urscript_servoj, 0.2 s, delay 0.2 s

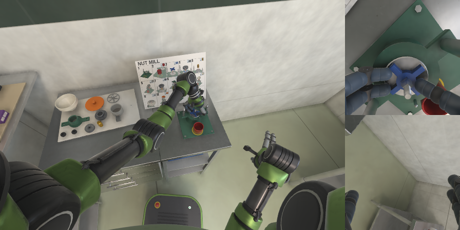R joints 29 -21 141 0 -108 -1, 387 -392 141, 69 -38 -62, 55 -30 78, 126, tips 0 -75 146, 12 74 147, -12 74 147. L joints -23 42 52 41 -98 85, 613 -89 66, -1 -1 -100, -53 -85 1, 29, tips 0 24 129, 12 -22 130, -12 -22 130. Torso joints 720. Base. Camera 103 3 813, 54 4 -84, 7 -100 0
servoj([0.5114, -0.3605, 2.4550, 0.0014, -1.8917, -0.0088]) # right
rq_move(0) # right
set_thumb([0.000, -0.075, 0.146]) # right
set_index([0.012, 0.074, 0.147]) # right
set_middle([-0.012, 0.074, 0.147]) # right
servoj([-0.4090, 0.7275, 0.9013, 0.7084, -1.7152, 1.4919]) # left
rq_move(196) # left
set_thumb([0.000, 0.024, 0.129]) # left
set_index([0.012, -0.022, 0.130]) # left
set_middle([-0.012, -0.022, 0.130]) # left
set_torso([0.720])
set_base([0.000, 0.000, 0.0000])

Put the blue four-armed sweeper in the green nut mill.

servoj([-0.4091, 0.7278, 0.8984, 0.7078, -1.7141, 1.4906]) # left
rq_move(167) # left
set_thumb([0.000, 0.033, 0.129]) # left
set_index([0.012, -0.029, 0.130]) # left
set_middle([-0.012, -0.030, 0.130]) # left
set_base([0.000, 0.000, 0.0003])
